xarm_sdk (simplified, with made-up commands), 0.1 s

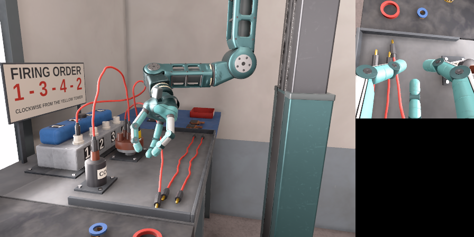R 286 232 910, 14 58 -81, 90 -41 -13, 32, tips 0 -24 152, 21 12 153, -21 12 153. Base. Camera 98 814 1130, 19 -96 -22, -98 -19 2
arm.set_servo_cartesian([285.7, 232.4, 909.9, -170.5, -35.3, 60.2])
arm.set_gripper_position(183)
arm.move_thumb(0.0, -24.3, 152.4)
arm.move_index(20.7, 11.9, 152.6)
arm.move_middle(-21.2, 12.2, 152.8)
base.move(0.0, 0.0, 0.0)

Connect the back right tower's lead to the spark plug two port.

arm.set_servo_cartesian([280.3, 238.5, 908.5, -160.3, -28.1, 44.8])
arm.set_gripper_position(182)
arm.move_thumb(0.0, -24.5, 152.8)
arm.move_index(21.0, 11.8, 152.7)
arm.move_middle(-21.5, 12.6, 152.4)
base.move(-0.1, 0.0, 0.0)
